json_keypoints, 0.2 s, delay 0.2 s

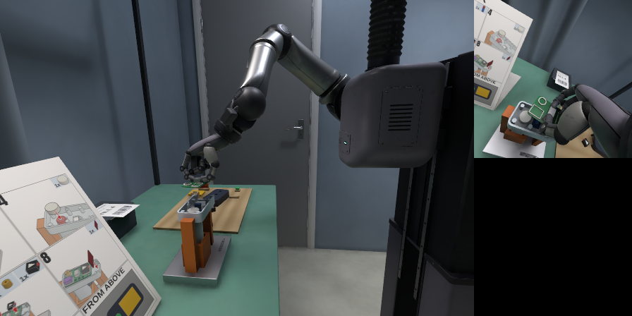R 456 140 178, 9 34 -94, 97 -26 0, 6, tips 15 25 90, 16 50 92, 6 38 52, -8 36 47. Base. Camera 293 585 329, 16 -96 -21, -99 -15 -4
{"arm": {"points": [444.7, 99.4, 290.1, 443.0, 143.3, 177.7, 468.1, 136.6, 177.7], "thumb": [14.6, 25.4, 90.2], "index": [15.7, 49.8, 91.8], "middle": [5.6, 38.1, 52.4], "ring": [-8.4, 35.8, 46.7]}, "base": [0.0, 0.0, 0.000]}

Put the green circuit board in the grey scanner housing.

{"arm": {"points": [455.3, 117.3, 263.4, 447.7, 160.7, 151.3, 467.7, 159.9, 151.4], "thumb": [15.3, 28.8, 88.7], "index": [16.4, 45.0, 89.0], "middle": [5.6, 38.1, 52.3], "ring": [-8.3, 35.9, 46.6]}, "base": [0.0, 0.2, 0.000]}
